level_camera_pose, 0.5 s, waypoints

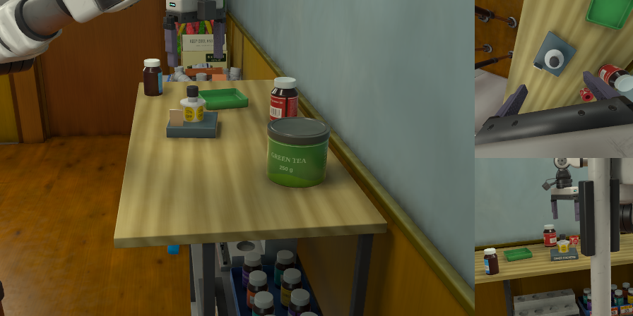R -81 228 1075, 0 100 0, 72 0 70, 110. Base. Camera 394, 0 39 92, 100 -1 0
R480557519500600500572500570110 B500500500

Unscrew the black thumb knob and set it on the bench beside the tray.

R477564523500600500591500541051
